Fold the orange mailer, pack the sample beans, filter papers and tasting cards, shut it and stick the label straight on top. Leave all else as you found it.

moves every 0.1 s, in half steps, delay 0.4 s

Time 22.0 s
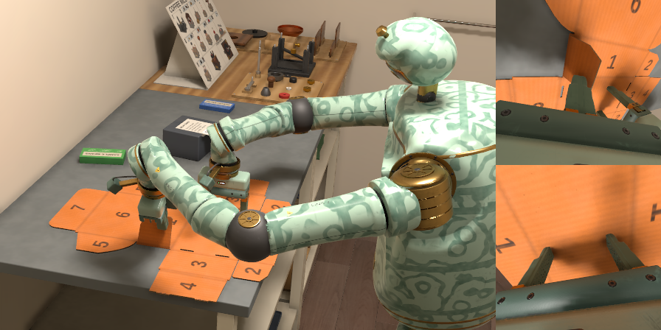C525 R495725658500600500403500522084e540679715 L465716636509591541520458589000e508676561

L499510504
L498500502
L497474495496500499500
L495448485493500503500
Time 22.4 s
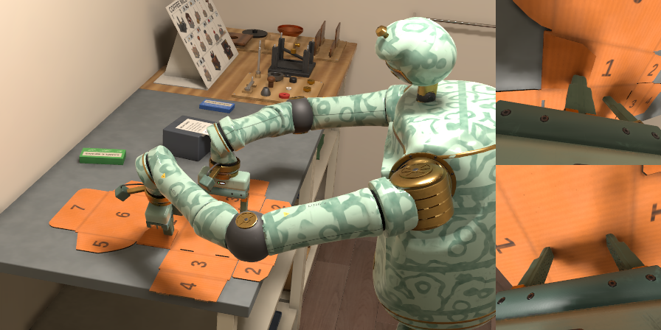C525 R495725658500600500403500522084e540678715 L466724642509591541520458589000e508680566

L489434461485500503500
L491440439481500505500
L514468425479500504500
L544494419481500505500
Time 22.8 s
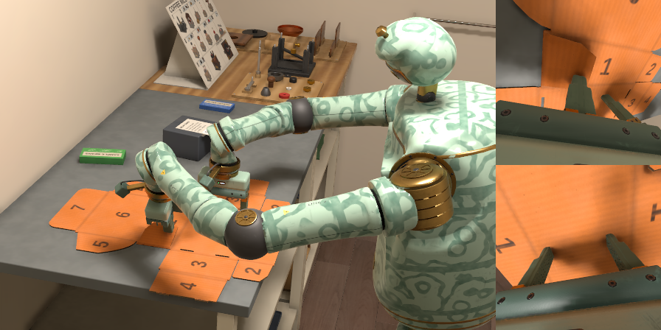C525 R495725658500600500403500522084e540678715 L466719641508592539520461590000e508676565

L562512420481500503500
L569520425481500503500
L572524430481500503500
L574524432481500503500e526502440
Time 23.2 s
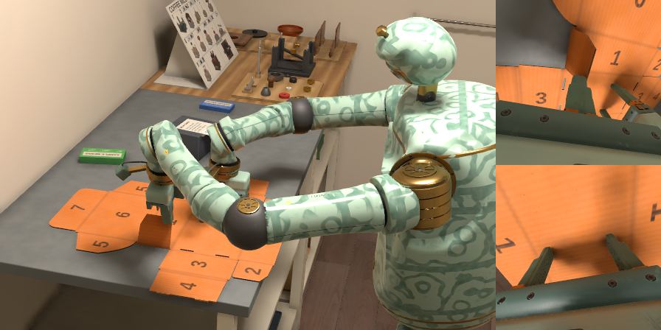C525 R495725658500600500403500522084e540679715 L469711627504597526521474594000e508669555

L576524433482500501500
L577524435482500501500
L579528436484500501500
L574530443487500502500
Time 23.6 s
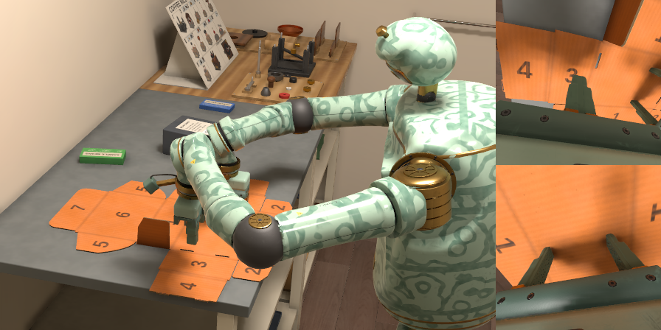C525 R495725658500600500403500522084e540678715 L487716610501599511522489597000e513669540

L558538460492500500500
L539540477
L518534491
L505526497
